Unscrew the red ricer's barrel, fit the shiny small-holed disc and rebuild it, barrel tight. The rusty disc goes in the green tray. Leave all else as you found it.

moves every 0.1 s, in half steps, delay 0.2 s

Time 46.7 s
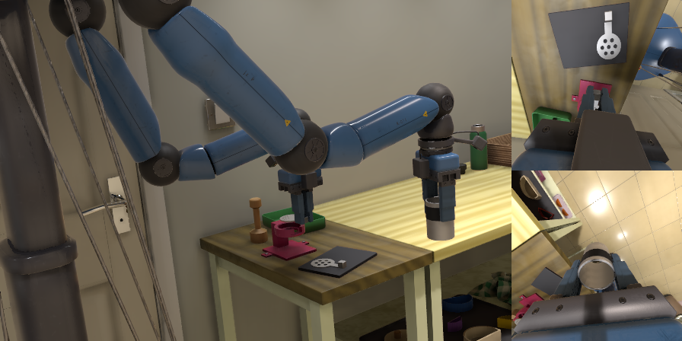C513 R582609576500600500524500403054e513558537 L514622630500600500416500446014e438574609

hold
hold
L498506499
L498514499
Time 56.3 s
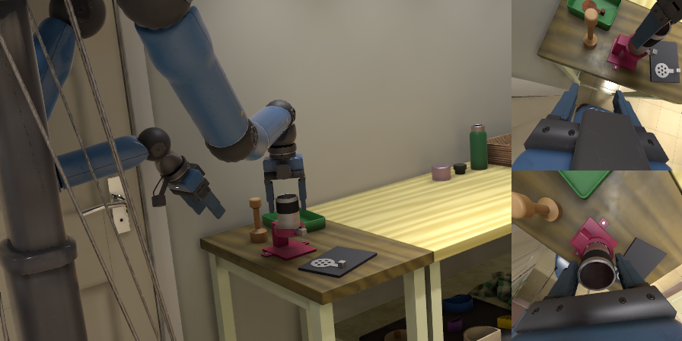C513 R507616642500600500600500505067e482555566 L461611634542582538567500426066e362564582

R501500498500390500500
R500500500500390500500
R500500500500390500500
R500498500500390500500
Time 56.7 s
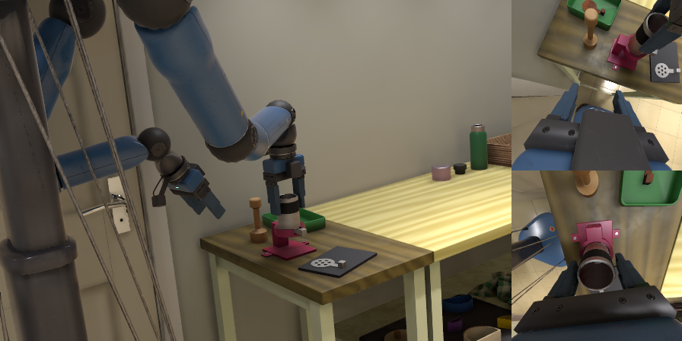C513 R507616642500600500565500576067e482556566 L461611634542582538567500426066e362564582

R498498499500390500500
R498500499500390500500
R500500500500390500500
R500500500500390500500
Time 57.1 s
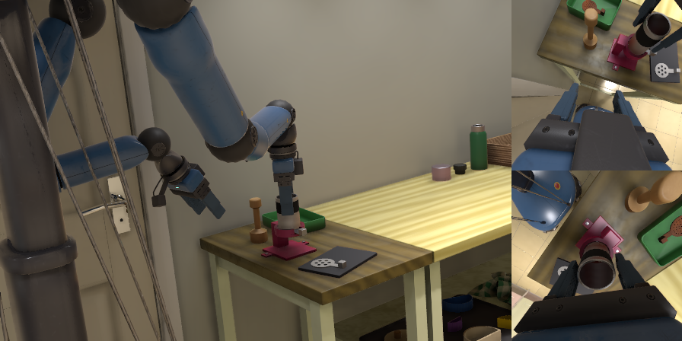C513 R507616642500600500486500599067e482556566 L461611634542582538567500426066e362564582

R500500500500390500500
R500500500500390500500
R500498500500390500500
R500498500500390500500
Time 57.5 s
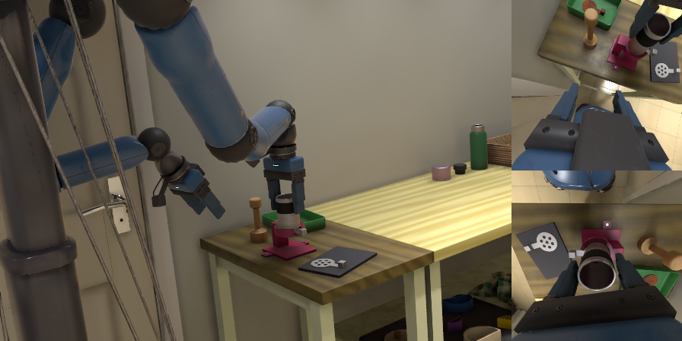C513 R507616642500600500417500556067e482556566 L461611634542582538567500426066e362564582

R500500500500390500500
R500500500500390500500
R500500500500390500500
R501500498500390500500
